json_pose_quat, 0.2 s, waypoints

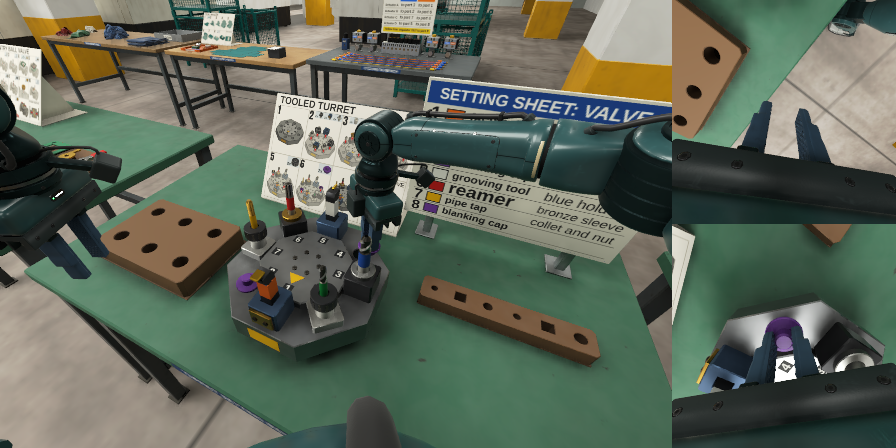R 523 -17 124, 0 0 -100, -90 -44 1, 19. L 349 372 215, 0 1 -100, -100 -9 0, 29. Base. Head 6 40. Camera 114 8 506, 76 7 -64, 10 -100 0
{"right": {"position": [0.523, -0.017, 0.124], "rotation": [0.002, 0.848, -0.530, -0.002], "gripper": 0.019}, "left": {"position": [0.349, 0.372, 0.215], "rotation": [0.001, -0.737, 0.676, 0.004], "gripper": 0.029}, "base": [0.000, 0.000, 0.000], "head": [0.098, 0.701]}

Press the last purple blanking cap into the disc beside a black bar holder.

{"right": {"position": [0.524, -0.002, 0.127], "rotation": [0.001, 0.841, -0.541, -0.001], "gripper": 0.000}, "left": {"rotation": [0.006, -0.736, 0.676, 0.006]}, "head": [0.095, 0.701]}
